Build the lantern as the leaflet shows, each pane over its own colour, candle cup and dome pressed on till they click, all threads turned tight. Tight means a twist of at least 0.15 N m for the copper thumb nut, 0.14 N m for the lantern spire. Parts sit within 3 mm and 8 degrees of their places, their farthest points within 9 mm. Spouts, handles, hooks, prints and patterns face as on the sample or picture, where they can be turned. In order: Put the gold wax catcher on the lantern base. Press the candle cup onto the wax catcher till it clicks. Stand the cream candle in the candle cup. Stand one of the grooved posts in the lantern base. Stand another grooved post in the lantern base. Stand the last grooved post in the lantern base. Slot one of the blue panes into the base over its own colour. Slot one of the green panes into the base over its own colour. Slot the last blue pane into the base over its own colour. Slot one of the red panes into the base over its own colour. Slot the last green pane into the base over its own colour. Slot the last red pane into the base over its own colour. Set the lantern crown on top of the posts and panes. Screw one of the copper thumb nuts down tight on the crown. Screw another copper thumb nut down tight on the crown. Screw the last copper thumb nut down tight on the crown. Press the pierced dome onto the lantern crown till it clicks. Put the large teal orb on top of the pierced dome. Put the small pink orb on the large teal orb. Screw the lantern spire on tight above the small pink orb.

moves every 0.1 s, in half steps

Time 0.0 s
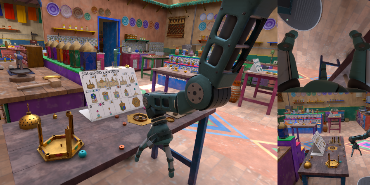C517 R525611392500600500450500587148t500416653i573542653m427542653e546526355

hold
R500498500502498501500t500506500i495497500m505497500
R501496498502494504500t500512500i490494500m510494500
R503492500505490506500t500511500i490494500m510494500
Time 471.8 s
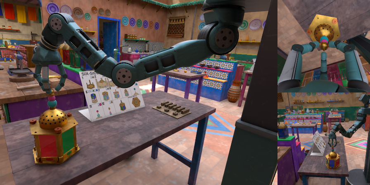C517 R418545402500600500597500475034t500476653i522513652m478513652e488526399

hold
hold
R500502500m501499500
R500506500
R499508501
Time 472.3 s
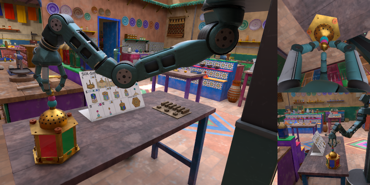C517 R418545402500600500597500475033t500476653i522513652m478512652e488526399

R499508501i499500500
R499506501
hold
hold
Rt500502500i499499500m501500500
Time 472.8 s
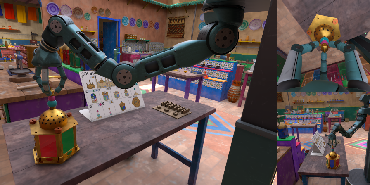C517 R417546403500600500597500474033t500476653i521512652m479512652e489527400

Rt500506500i496498500m504498500
hold
Rt500506500i496498500m504498500
Ri496498500m504498500
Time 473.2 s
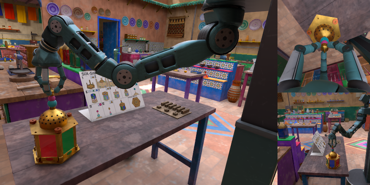C517 R417546403499600500597500475022t500482653i518510652m482510652e489527400

Ri496498500m504498500
Rt500504498i495497498m505497498
Rt500509495i489494494m511494494
Rt500511494i487492492m513492492
R500500500t500509495i488493493m512493493
R500500500t500510495i486492492m514492492
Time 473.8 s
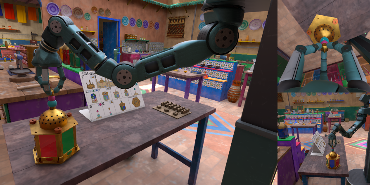C517 R417547403500600500597500475018t500485651i516509652m484509652e489527400

R500500500500504500500t500512494i484491490m516491490
R500502500500512500500i483490490m518490490
R500502500500532500500t500513493i482490489m518490489
R500502500500556500500m519489489
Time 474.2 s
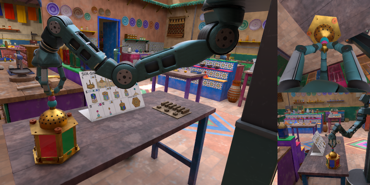C517 R417547403499600500593500464017t500486651i515509651m484509651e488526399

R500504500501570499500i482490489
R500504500501574499500t500514493i481489488m520489488
R500504500500576500500
R500504500500576500500
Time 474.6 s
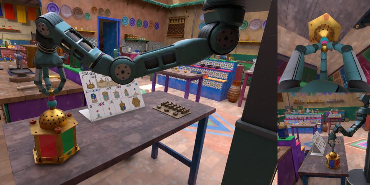C517 R418547403500600500568500427017t500486651i515509651m484509651e486521394

R500506500500574500500
R500506500500572500500
R500506500501550499500
R500506500501522499500
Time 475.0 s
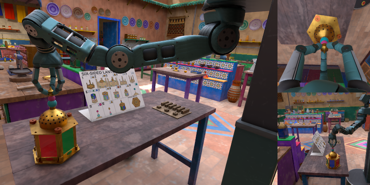C517 R418547403499600500521501402017t500486651i515509651m485509651e484511392

hold
R500506500499502499500
hold
hold
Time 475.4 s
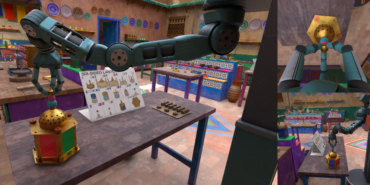C517 R418547403499600500519500402017t500486651i515509651m485509651e484510392

R499500501500500500500
hold
hold
Ri480489488m520489488
R500500500500500500500
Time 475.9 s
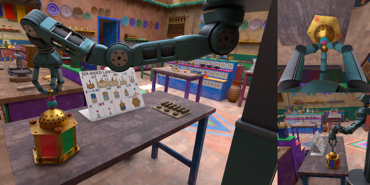C517 R418547403499600500520501402017t500486651i515509651m485509651e484511392

hold
hold
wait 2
R499502501t500508496i488494494m512494494
R499504501499504499500t500501500i499499500m501499500
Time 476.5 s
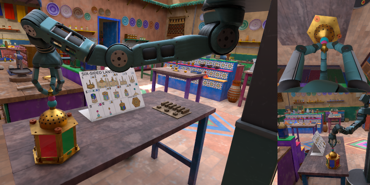C517 R418547403499600501520501402017t500486651i516509651m485509651e484511392

Rt500499500i501500500m499500500
R500506500500504500500t500498500i501501500m499501500
Rt500498500i501501500m499501500
Rt500497500i502501500m498501500
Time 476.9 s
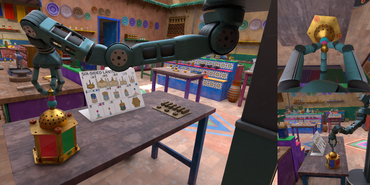C517 R418548403500600500518500402021t500483651i518510652m483510652e484511392

R500500500t500490500i507504500m493504500
Ri508504500
Rt500492501i505503501m495503501
hold
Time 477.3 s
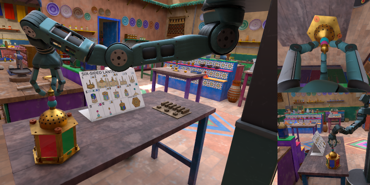C517 R418548403500600500518500402038t500474652i524514652m476514652e484510392

hold
R500498500
R500496500
R500490500
R500478500
